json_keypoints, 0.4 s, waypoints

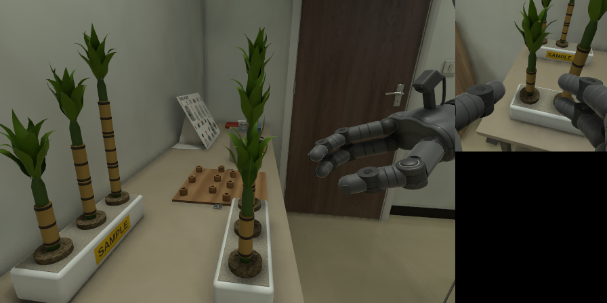R 688 232 222, 89 21 -41, 23 -97 -1, 60, tips 0 -42 177, 15 41 178, -15 40 178. Base. Camera 796 566 344, 15 -94 -29, -99 -16 1
{"arm": {"points": [581.1, 206.7, 270.4, 678.7, 270.8, 222.0, 696.9, 193.1, 221.5], "thumb": [0.0, -42.0, 176.7], "index": [15.2, 40.6, 178.3], "middle": [-15.2, 40.2, 178.1]}, "base": [0.0, 0.0, 0.000]}

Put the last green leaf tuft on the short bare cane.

{"done": true}
